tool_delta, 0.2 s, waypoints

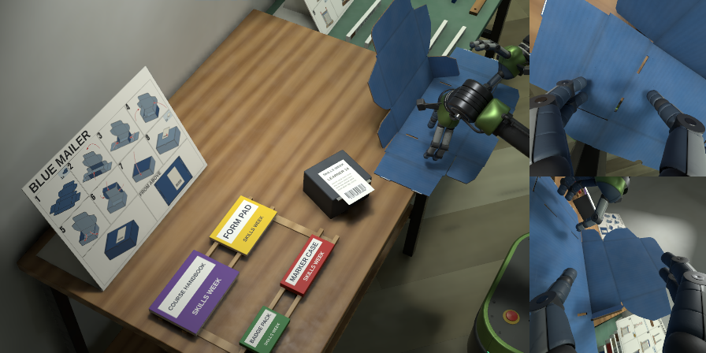R 537 1338 1490, -93 -9 -37, -2 -96 29, 118, tips 0 -68 145, 12 67 147, -12 67 147. L 412 1399 1306, -21 98 8, 12 -5 99, 84, tips 0 51 146, 12 -51 147, -12 -50 147. Base. Camera 1444, 0 76 65, 100 0 0

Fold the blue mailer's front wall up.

R539486481495473514501t500500500i500501499m500501499 L496532502498511528501t500500500i500499500m500499500 B500500500
